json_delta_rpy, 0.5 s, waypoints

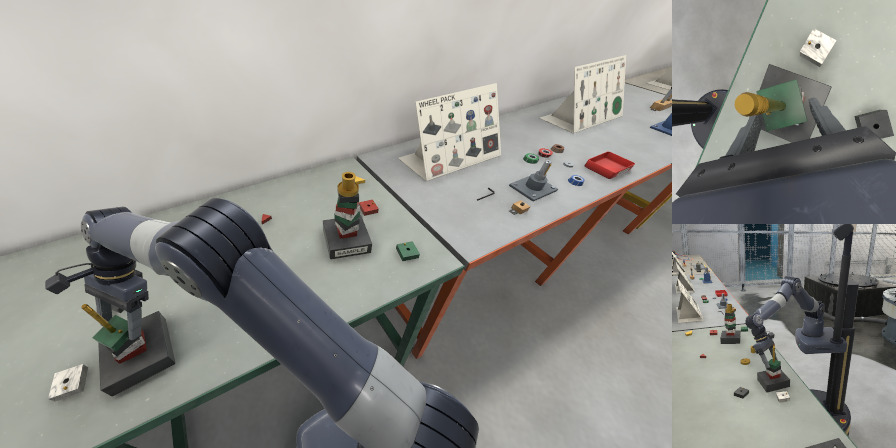R 410 499 121, -35 27 -90, 59 81 1, 71. Base. Camera 20 135 705, 69 -18 -70, -25 -97 0

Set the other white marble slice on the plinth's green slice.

{"arm": {"position": {"x": 10.2, "y": -5.8, "z": 24.1}, "rotation": {"roll": -0.2, "pitch": 0.1, "yaw": -0.2}, "grip": 0.68}, "base": {"forward": 0.1, "left": -0.2, "turn_left": 0.0}}
